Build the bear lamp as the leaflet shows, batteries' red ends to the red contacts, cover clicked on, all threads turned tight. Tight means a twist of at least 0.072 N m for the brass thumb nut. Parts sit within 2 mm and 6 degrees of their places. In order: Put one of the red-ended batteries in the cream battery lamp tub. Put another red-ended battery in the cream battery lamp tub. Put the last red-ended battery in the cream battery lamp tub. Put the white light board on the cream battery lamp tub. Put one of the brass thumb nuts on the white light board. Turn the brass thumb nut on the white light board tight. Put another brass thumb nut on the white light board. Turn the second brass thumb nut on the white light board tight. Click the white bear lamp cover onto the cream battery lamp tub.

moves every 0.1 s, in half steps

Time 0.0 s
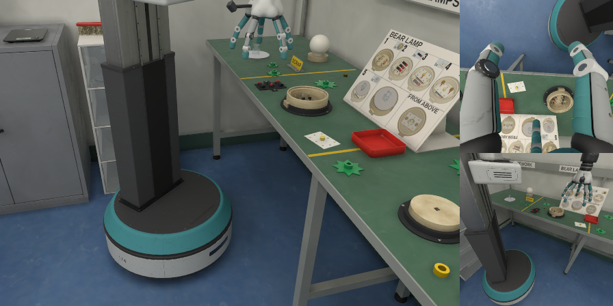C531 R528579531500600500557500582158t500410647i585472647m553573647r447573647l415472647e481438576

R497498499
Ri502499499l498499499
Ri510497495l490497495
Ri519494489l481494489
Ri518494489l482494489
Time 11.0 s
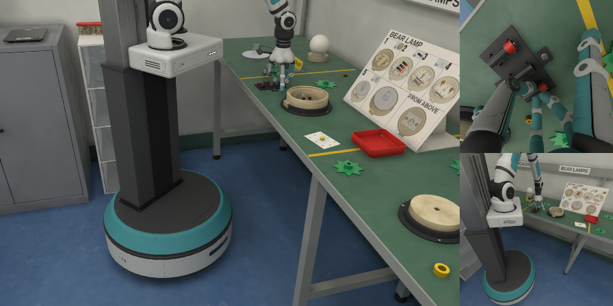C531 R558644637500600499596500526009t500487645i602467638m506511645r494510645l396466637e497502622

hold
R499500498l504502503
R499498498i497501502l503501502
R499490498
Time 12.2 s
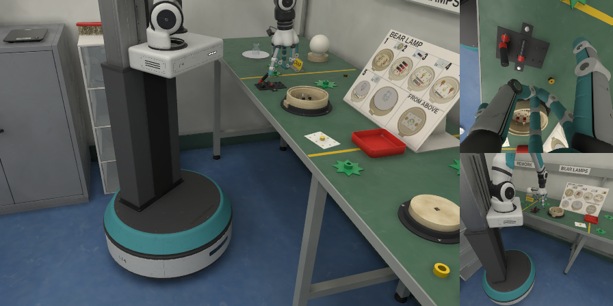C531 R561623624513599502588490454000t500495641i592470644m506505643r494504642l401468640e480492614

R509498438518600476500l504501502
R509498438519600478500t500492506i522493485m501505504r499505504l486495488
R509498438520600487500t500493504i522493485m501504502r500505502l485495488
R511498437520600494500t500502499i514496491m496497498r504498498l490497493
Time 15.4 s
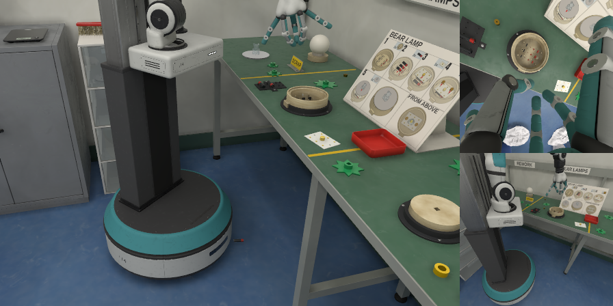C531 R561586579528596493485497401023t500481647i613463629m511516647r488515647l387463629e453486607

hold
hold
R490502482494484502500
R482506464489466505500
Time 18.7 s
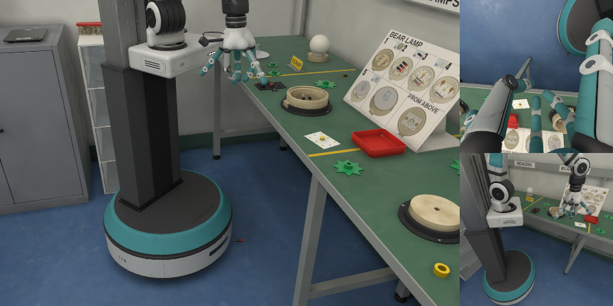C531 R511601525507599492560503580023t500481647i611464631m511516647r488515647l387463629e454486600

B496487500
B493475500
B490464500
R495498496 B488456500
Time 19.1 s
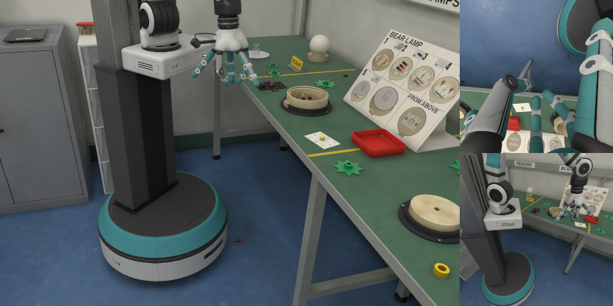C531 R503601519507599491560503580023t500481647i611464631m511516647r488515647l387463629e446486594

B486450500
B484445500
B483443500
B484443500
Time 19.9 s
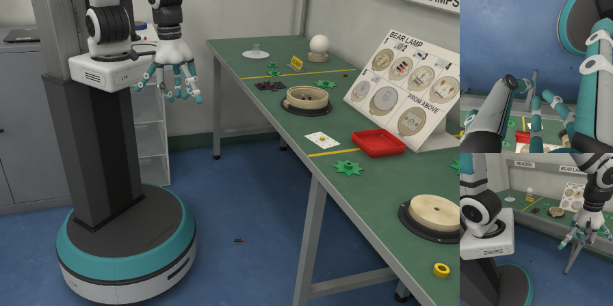C531 R467601490507599492560502580023t500481647i611464631m511516647r488515647l387463629e410486564

B493475500
B496486500
hold
hold
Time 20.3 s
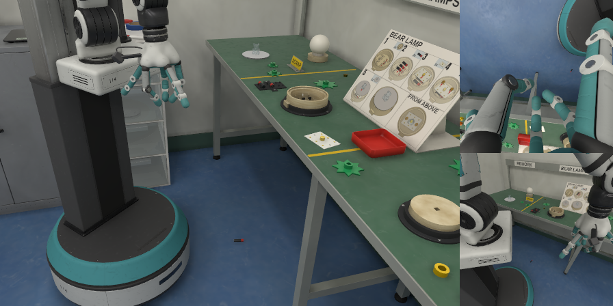C531 R461601485507599492560502580023t500481647i611464631m511516647r488515647l387463629e405486560

hold
hold
hold
hold
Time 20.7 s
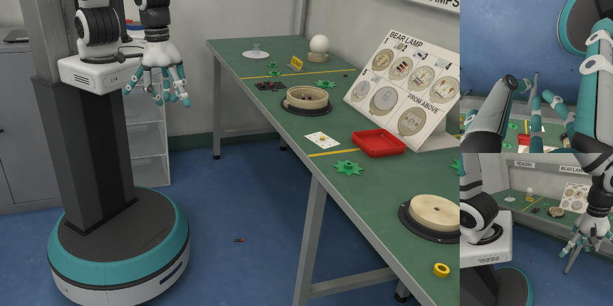C531 R462601485507599492560503580023t500481647i611464631m511516647r488515647l387463629e405486560

R498502501
R498508501e500508500
R497514499e500518500
R497520499e498524501
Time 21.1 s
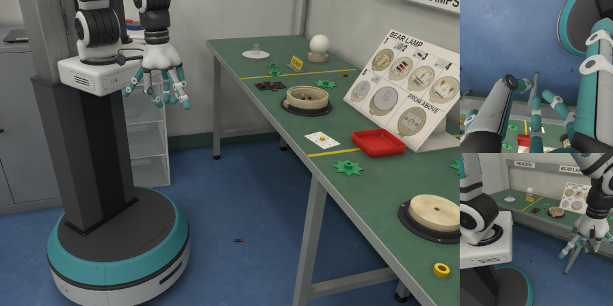C531 R461603485507599492560503580023t500481647i611464631m511516647r488515647l387463629e405488560

R500526500e500530500
R500534500e500536500
R497540499e500540500
R497544499e502542499
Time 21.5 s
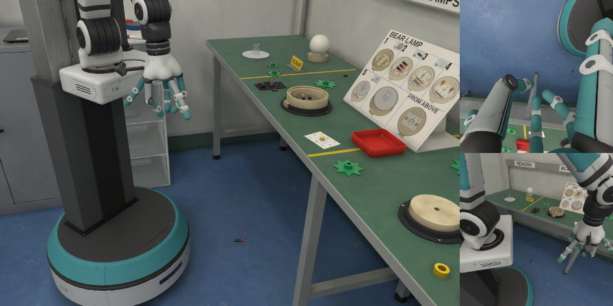C531 R462611485507599492560503580023t500481647i611464631m511516647r488515647l387463629e405495559

R498550501e502542496
R498550501e502542496
R498542501e502542499
R499538498e498542501
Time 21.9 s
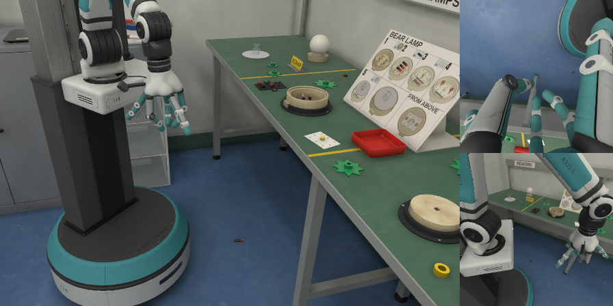C531 R461621485507599492560503580023t500481647i611464631m511516647r488515647l387463629e405504559

R499540498e500542500
R497542499e500542500
R498542501e500542500
R498538501e498542501
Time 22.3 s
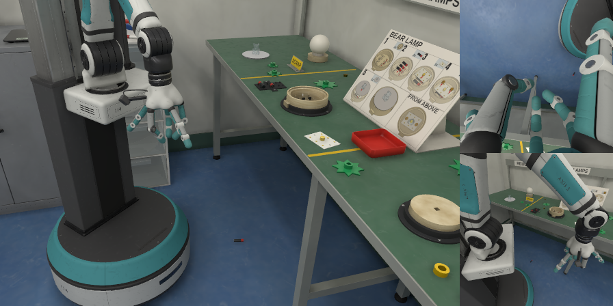C531 R461630485507599492560503580023t500481647i611464631m511516647r488515647l387463629e405513559

R498540501e500542500
R499538498e500542500
R499542498e500542500
R498540501e500542500
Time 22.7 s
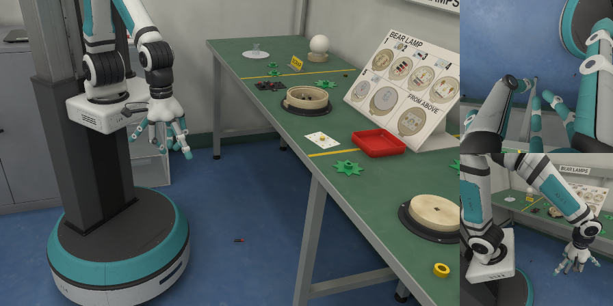C531 R462639485507599492560503580023t500481647i611464631m511516647r488515647l387463629e405522559

R498540501e498540501
R498538501e498540501
R497538499e500542500
R497542499e500542500
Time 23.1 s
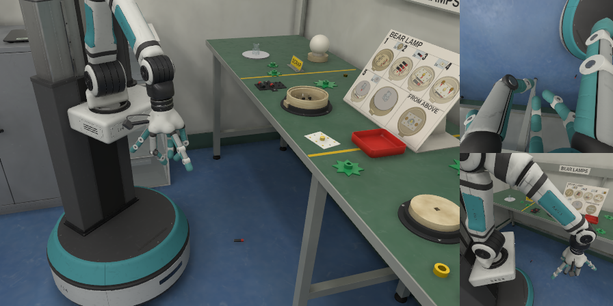C531 R461648485507599492560503580023t500481647i611464631m511516647r488515647l387463629e405531559

R500542500e500542500
R500540500e500542500
R500538500e498542501
R497542499e500542500
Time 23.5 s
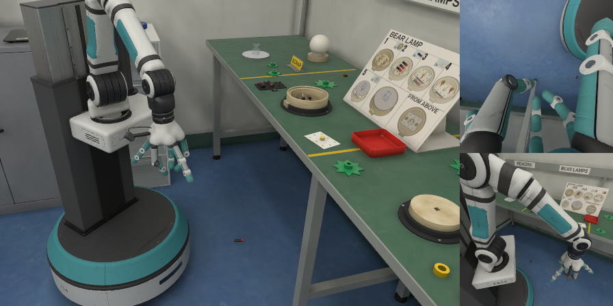C531 R462657485507599492560503580023t500481647i611464631m511516647r488515647l387463629e405540559

R497542499e500542500
R498540501e498542501
R500540500e500542500
R500538500e500542500
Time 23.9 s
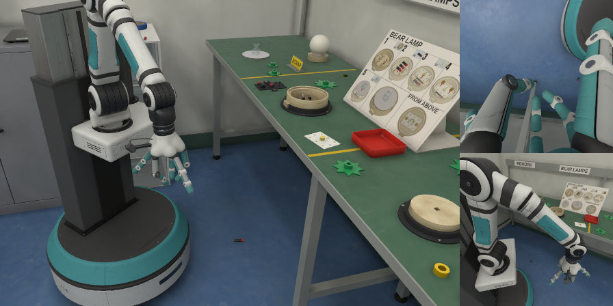C531 R462666485507599492560503580023t500481647i611464631m511516647r488515647l387463629e405549559

R497540499e500542500
R497542499e500542500
R498542501e500542500
R500542500e500542500
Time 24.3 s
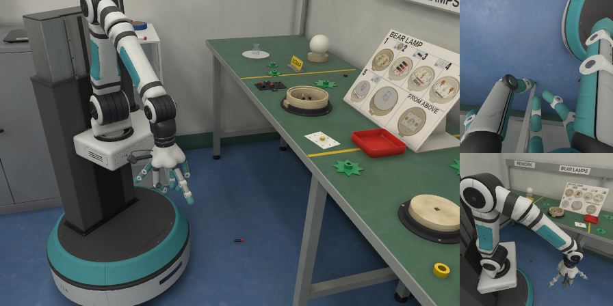C531 R461675485507599492560503580023t500481647i611464631m511516647r488515647l387463629e405558559

R500540500e500542500
R499540498e500542500
R498538501e498542501
R498542501e500542500
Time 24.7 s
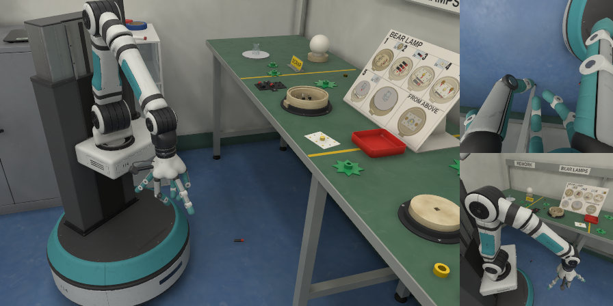C531 R461684485507599492560503580023t500481647i611464631m511516647r488515647l387463629e405567559

R498540501e500542500
R499542498e500542500
R499540498e500542500
R498540501e500542500
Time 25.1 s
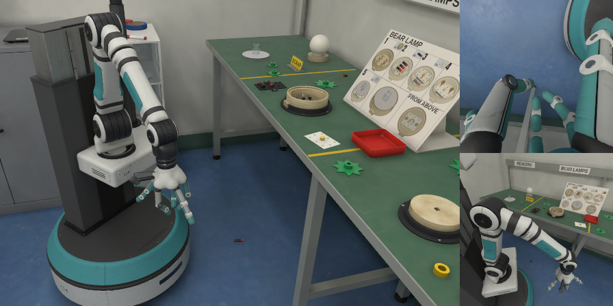C531 R461693485507599492560503580023t500481647i611464631m511516647r488515647l387463629e405576559

R498534501e498540504
R500530500e496540505
R500522500e498534504
R498516501e498522501
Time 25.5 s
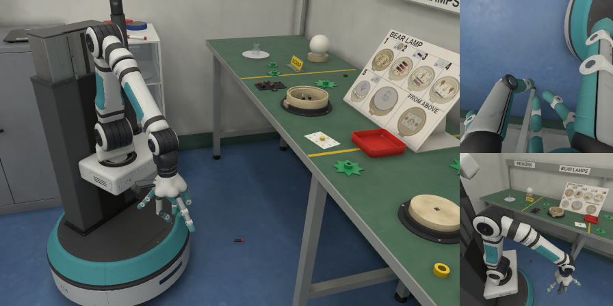C531 R462700485507599492560503580023t500481647i611464631m511516647r488515647l387463629e405585560

R499510498e500510500
hold
hold
R501502502
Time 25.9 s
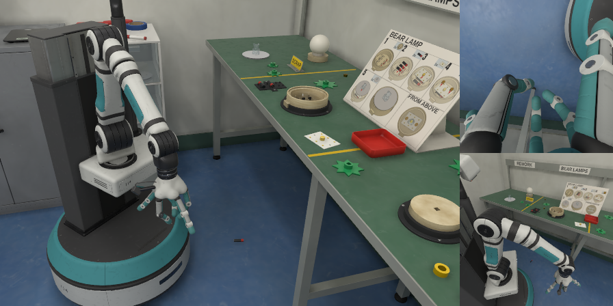C531 R462701485507599492560503580023t500481647i611464631m511516647r488515647l387463629e405586560

R511516509500498500500
R522536519500496500500
R540562531501492502500
R557582541503490501500
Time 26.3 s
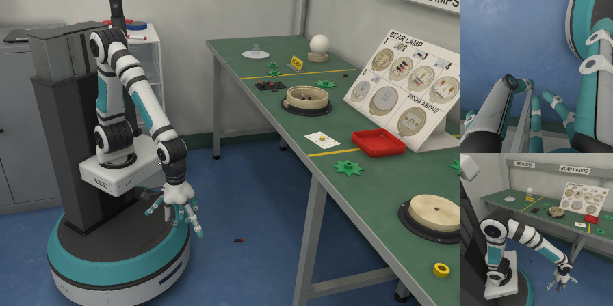C531 R468711490506600492557503582023t500481647i611464631m511516647r488515647l387463629e409587556

R568596550502488499500
R572602553502488499500
R573604554502486499500
R573606554502486499500
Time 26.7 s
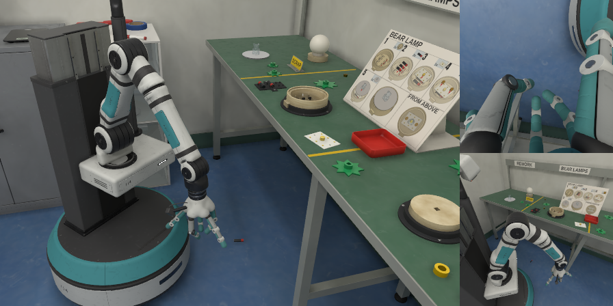C531 R484733501506600494549502587023t500481647i611464631m511516647r488515647l387463629e425592547

R573604557503488501500
R572602563503488501500
R569600569502486499500
R565598574502486499500
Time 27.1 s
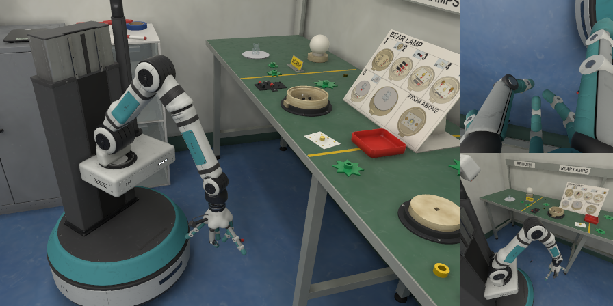C531 R499755515505600496540501592023t500481647i611464631m511516647r488515647l387463629e446604542

R561594579502486499500
R557592587502484499500
R554588594502484499500
R550584599502486499500
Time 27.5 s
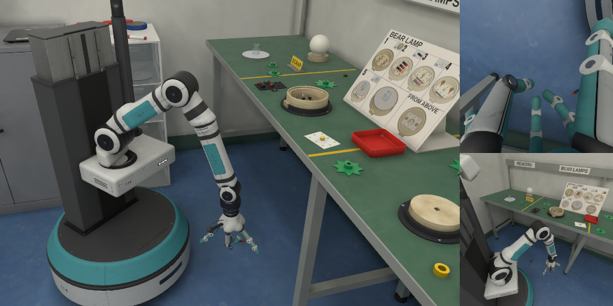C531 R511775534505600498530501596023t500481647i611464631m511516647r488515647l387463629e464619547

R547582601502486499500
R545582602503486501500
R540580606501486502500
R534576607501486502500
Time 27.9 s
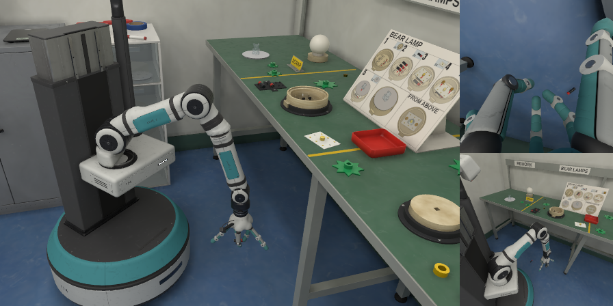C531 R520793557503600499520501598023t500481647i611464631m511516647r488515647l387463629e477635559

R530574608502484499500
R524572610502484499500
R519568613501486502500
R514566614501486502500
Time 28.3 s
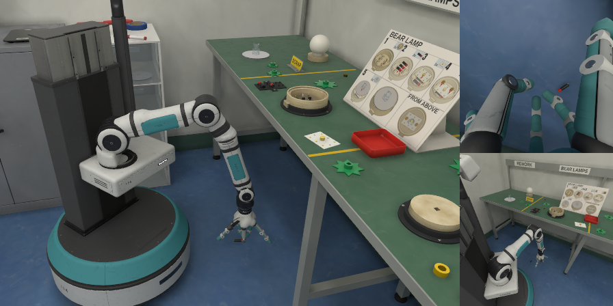C531 R525809581502600499508501600023t500481647i611464631m511516647r488515647l387463629e483650575

R509564613503486501500
R504562613503486501500
R501558608500488500500
R500552599500488500500
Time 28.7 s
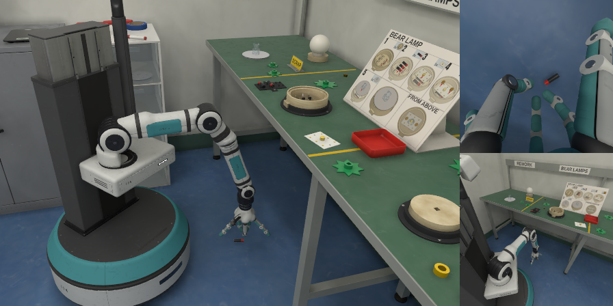C531 R526822604501600499499501600023t500481647i611464631m511516647r488515647l387463629e483666591

R499536573500490500500
R500522546
R501510523502498499500
hold
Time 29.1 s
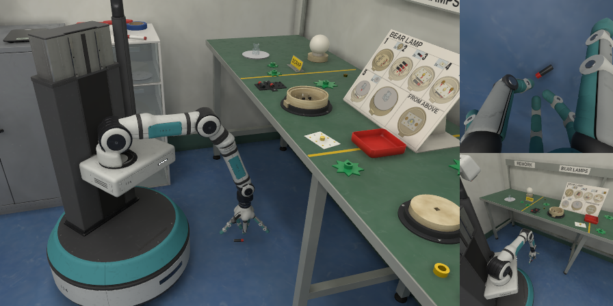C531 R526827613501600499495501600023t500481647i611464631m511516647r488515647l387463629e482673598

R501498502
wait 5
R500496500
hold
hold
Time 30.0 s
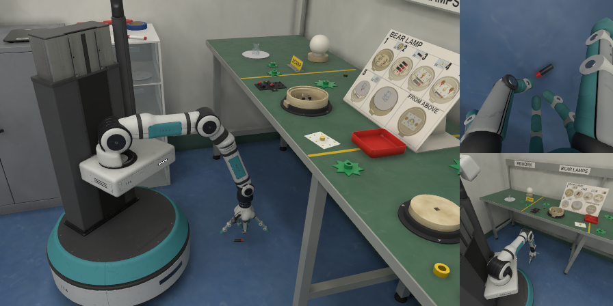C531 R526827613501600500495500600023t500481647i611464631m511516647r488515647l387463629e482673598

hold
R491518501
R482538502501500502500
R475556502
R476562504
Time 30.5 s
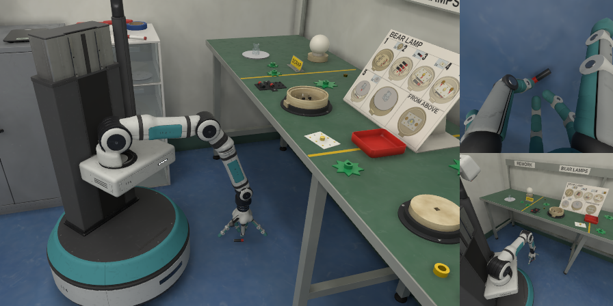C531 R523834614500600500495500600023t500481647i611464631m511516647r488515647l387463629e481680599

R482558502
R493542500
R498526501
R500516500
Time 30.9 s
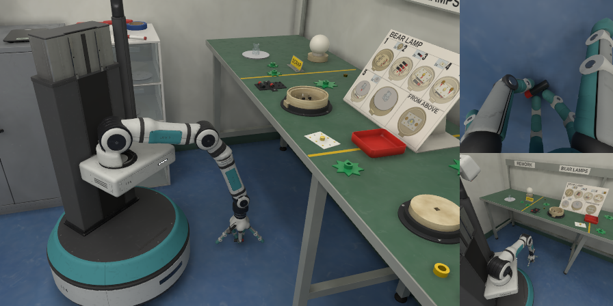C531 R521844614500600500495500600023t500481647i611464631m511516647r488515647l387463629e480689599

R500506500
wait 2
Rt500503500m498498500r502498500
Rt500505500m497496500r503496500
hold
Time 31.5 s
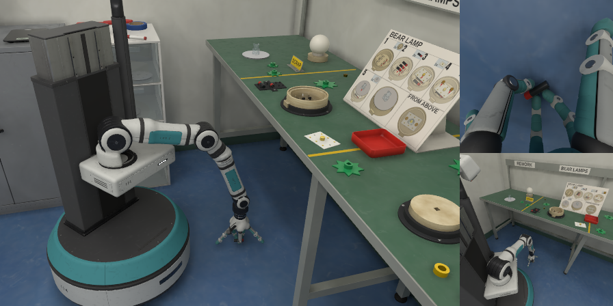C531 R521845614500600500495500600020t500483647i611464631m512515647r490514647l387463629e480690599

R499504498t500505500m496496500r503496500
Rt500502500m496495500r503496500
Rt500504498i501499499m496496498r503497498l501500501
Rt500512493i499500501m492491493r507491493l505501504
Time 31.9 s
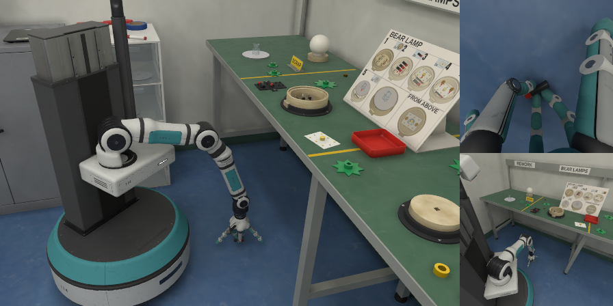C531 R521844615500600501495499600015t500485647i611464631m511513648r491512648l387463629e480690599

Rt500519487i496501504m488485488r510486488l506502505
Rt500519487i493503506m489485488r510484488l506502505
Rt500519488i493503506m490485490r509483489l506502505
Ri494502505m491485490l506502505
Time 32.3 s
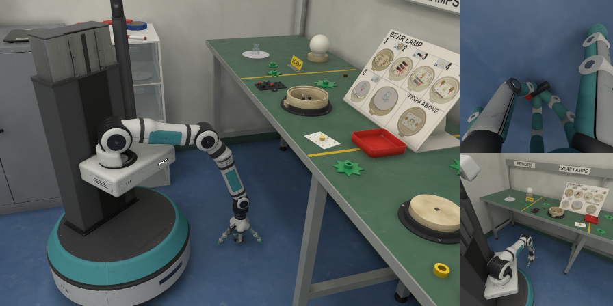C531 R521845614500600501495499600011t500488645i606466636m508512646r494512646l394465635e480690599

Ri494502505r508483489l506502504
Rl506502504
R499492498l506502504
R499472498l507502504
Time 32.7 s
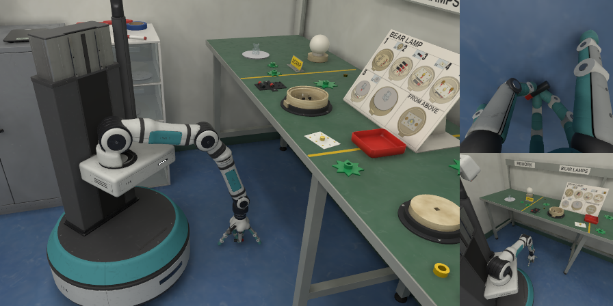C531 R521845614500600500495500600010t500488646i600468640m508511646r493511646l401468640e480690599

R501448497500502500500m492485490r508483489l507502504
R500430493500504500500l506502504
R498416479500510500500l506502503
R497402463502520499500
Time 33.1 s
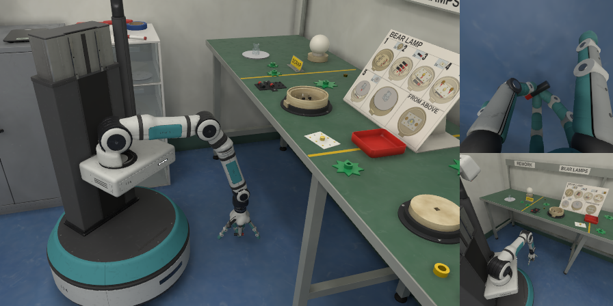C531 R521831612500600500499500600010t500487646i600468640m508511646r493511646l408470644e482675598

R495394450502526499500t500519487l501501500
R495392443499530498500m493485490r507482488l501500500
R493392440499532498500
R492392438499532498500
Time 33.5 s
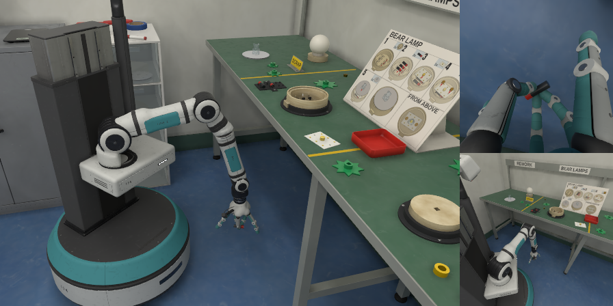C531 R519809600502600501520499598010t500487646i600468640m508511646r493511646l411471645e481651590

R490392439501534497500
R488392440501534497500
R486392440502534496500
R484392438502536496500
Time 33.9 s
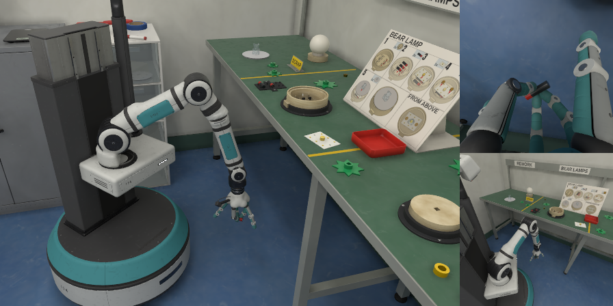C531 R517786587505600501544497590010t500488646i600468640m508511646r493511646l412471645e474629580

R483394439502536496500
R483394439501536494500m494485491r506482489
R480394439501536494500
R478394440503536493500
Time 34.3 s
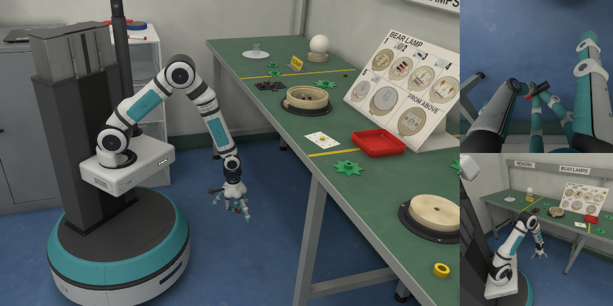C531 R513763574510600501566493575010t500487646i600468640m508511646r493511646l412471645e460610572

R478394440502536492500
R479392441500536490500
R478392443502536489500r506481488
R476392444504536488500
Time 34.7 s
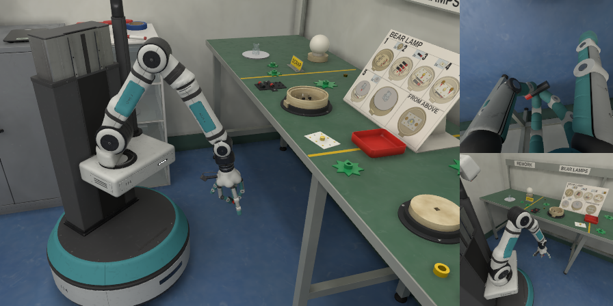C531 R509740562518598499583486554010t500487646i600468640m508511646r493511646l412471645e439595566

R477396445504536488500
R477400448501534487500
R481416457500528490500
R487442470500520493500
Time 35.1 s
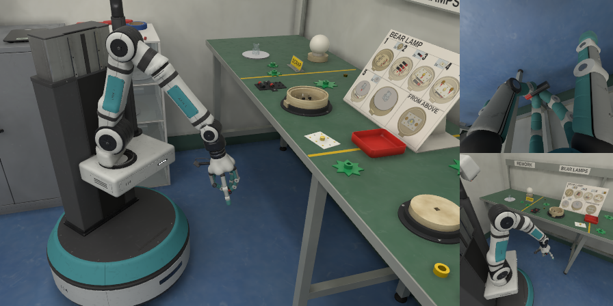C531 R505719551526596496592477532010t500487646i600468640m508511646r493511646l412471645e417587566

R493468483501512497500m495484491r505481488
R497486492
R501494497
hold
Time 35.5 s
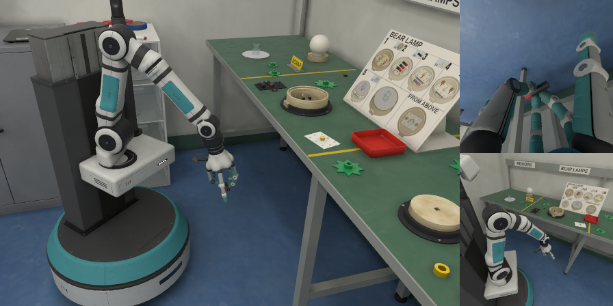C531 R504715548527596495593476527010t500487646i600468640m508511646r492510646l412471645e413587566

hold
hold
Rt499520487m497485492r505482489
hold
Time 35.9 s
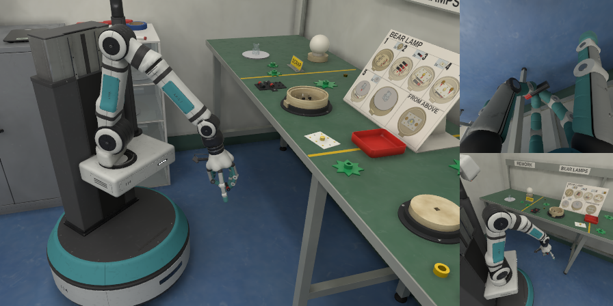C531 R504715549527596495593476527010t500487646i600468640m508511646r492510646l412471645e413587566

R497494499
R497488499e497490499
R499482498e500482500
R500476500e502476499
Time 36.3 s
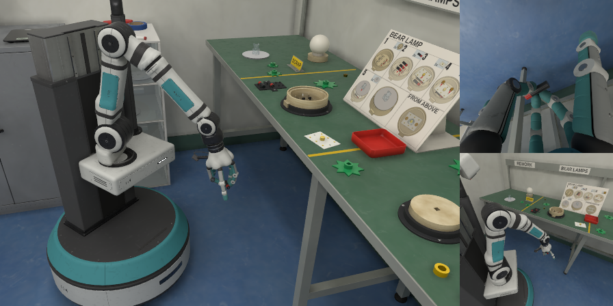C531 R504712548527596495593476527010t500487646i600468640m508511646r492510646l412471645e412585566

R500470500e500470500
R500464500e500464500
R499458498e498460501
R497452499e494458502
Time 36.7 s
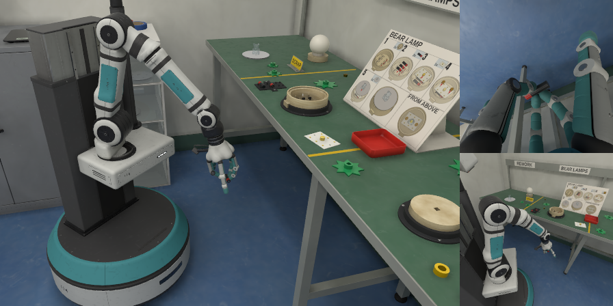C531 R504704548527596494593476527010t500487646i600468640m508511646r492510646l412471645e412578566

R497450499e491458501
R500456500e497460499
R500458500t499520486m498485492e498460501
R499458498e498460501
